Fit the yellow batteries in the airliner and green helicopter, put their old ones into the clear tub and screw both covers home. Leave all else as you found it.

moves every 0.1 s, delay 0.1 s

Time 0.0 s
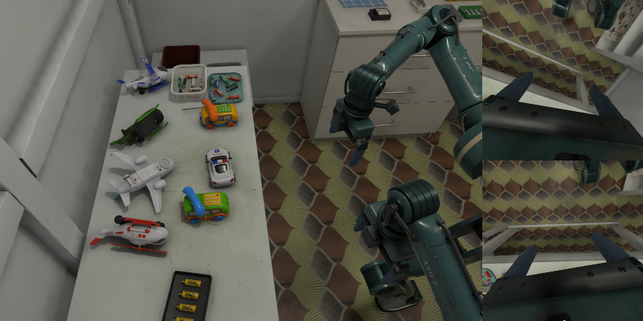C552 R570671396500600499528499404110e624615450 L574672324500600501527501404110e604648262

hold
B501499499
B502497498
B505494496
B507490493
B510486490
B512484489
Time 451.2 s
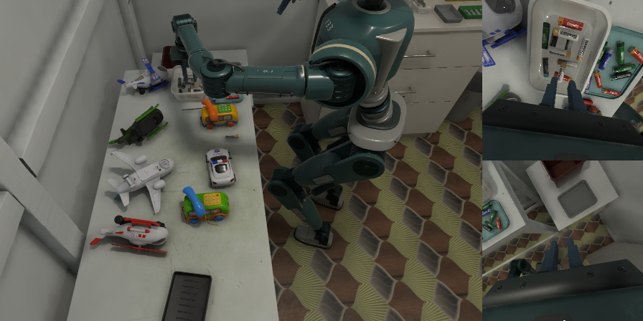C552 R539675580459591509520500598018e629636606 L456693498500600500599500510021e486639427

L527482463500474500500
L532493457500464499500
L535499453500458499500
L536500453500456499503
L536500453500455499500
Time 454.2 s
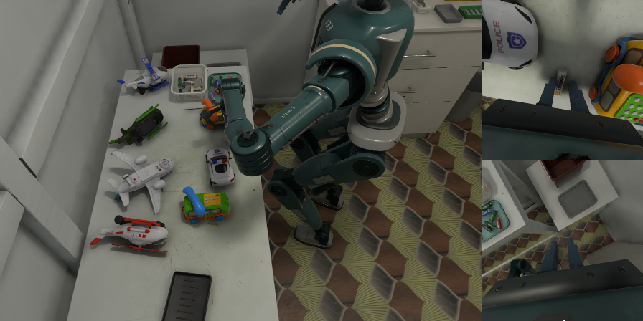C552 R539675580459591509520500598018e629636606 L494715444500600500484500599021e509646371

hold
L500500500500500500494
hold
L500500500500500500495
hold
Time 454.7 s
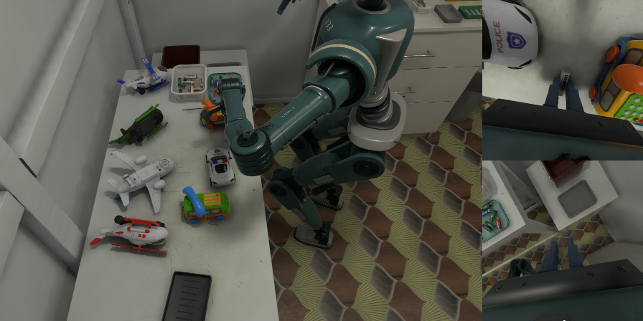C552 R539675580459591509520500598018e629636606 L494715444500600500484500599013e509646371

hold
hold
L500494500
L500485500
L500472500
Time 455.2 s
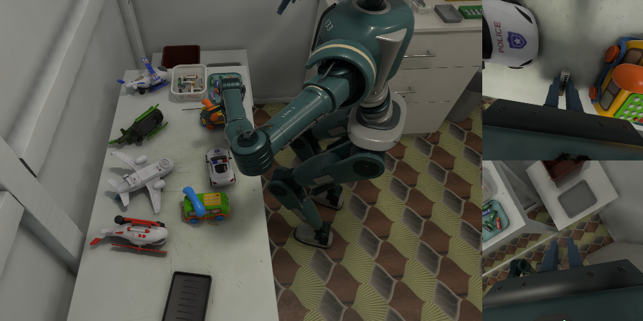C552 R539675580459591509520500598018e629636606 L494713444500600500484500599013e510645371

L499462501
L497456506500501500500e495485504
L493455513500504500500
L485464526500511500500
L478477537500519500500
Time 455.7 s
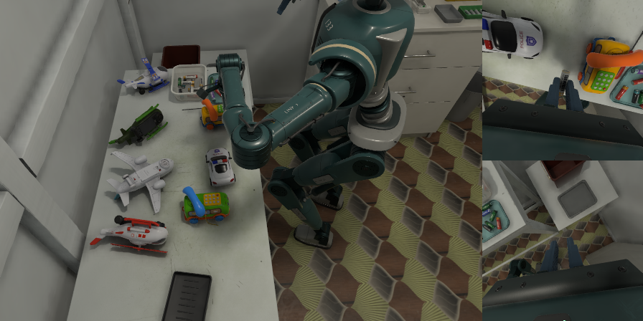C552 R539675580459591509520500598018e629636606 L492691448500600500489500599013e505639376

L472489545500529500500
L470496550500536500500
L469500552500539501500
L468501552501540501500e480498552
L468501552501540501500e485497553
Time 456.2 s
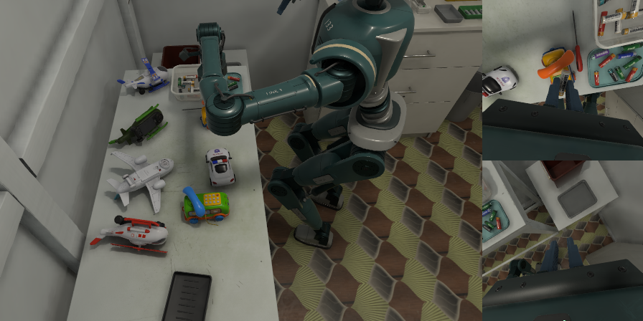C552 R539675580459591509520500598018e629636606 L478687471501600499542500591013e491638398

L468500551501540501500e490498555
L468501552501540501500e494498558
L468502551501539502500
L470507548501534502500
L473513544500528501500
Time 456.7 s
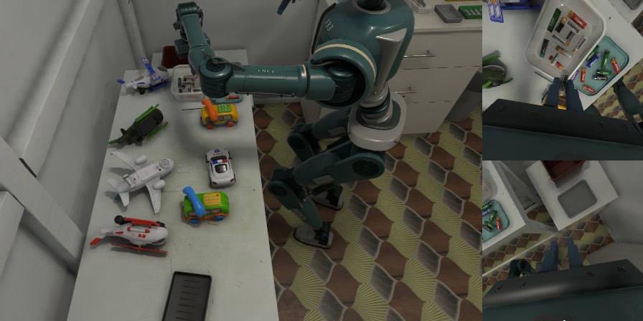C552 R539675580459591509520500598018e629636606 L458687502501600500595499530013e487637436

L478521533500518501500
L485526522500509502500
L491522510
L496515503
L498508500
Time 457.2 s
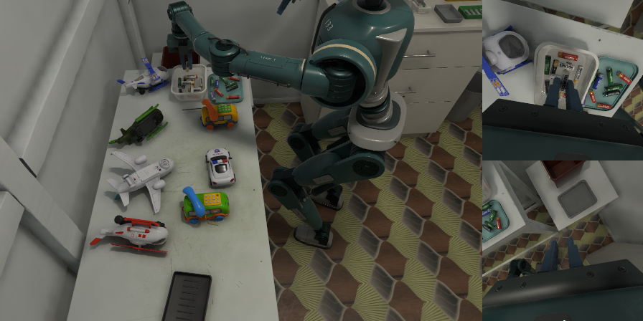C552 R539675580459591509520500598018e629636606 L450697516501600499600499507013e491641453

hold
hold
hold
L500503500
L501507500501500500500
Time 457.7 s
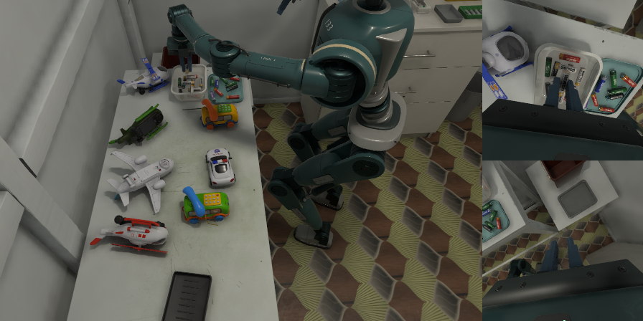C552 R539675580459591509520500598018e629636606 L450699516500600500600500507013e491642453

L501513499
L500516499
L500514500
L500511500
hold
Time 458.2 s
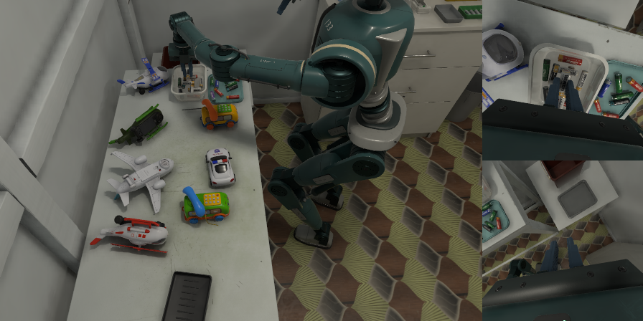C552 R539675580459591509520500598018e629636606 L450706515500600500600500507013e491645452

hold
hold
hold
L500500500
L500502500
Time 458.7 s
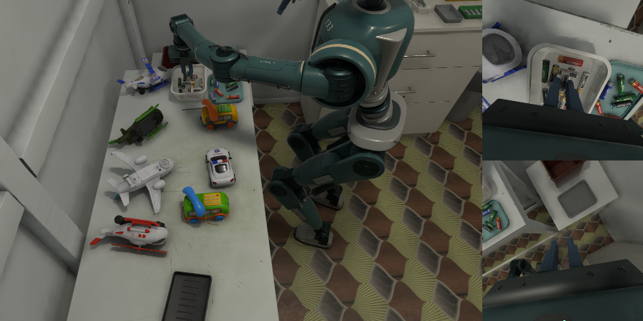C552 R539675580459591509520500598018e629636606 L450706515500600501600500507013e491646452

L500503500
L500504500
L500505501
L500505501499500500500
L500500499500500500500
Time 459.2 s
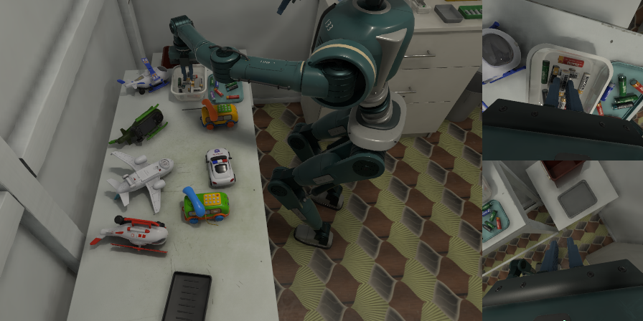C552 R539675580459591509520500598018e629636606 L450708516500600500600500507013e492646453

hold
hold
hold
hold
hold
